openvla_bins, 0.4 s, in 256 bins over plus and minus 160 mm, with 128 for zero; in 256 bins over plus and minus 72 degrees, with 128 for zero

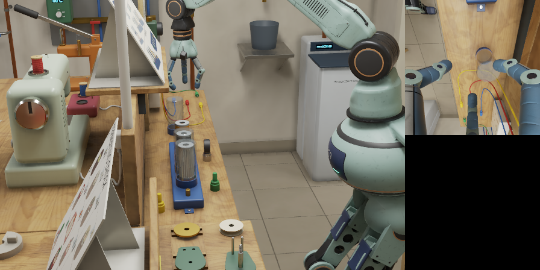R -58 -172 2024, 4 93 36, -89 -13 44, 71, tips 0 -44 147, 38 22 147, -37 21 147. Base. Camera 747, -2 -93 -37

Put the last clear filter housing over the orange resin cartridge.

108 135 144 129 123 128 129 128 128 128 128 128 128 128 128 128 128 128 128
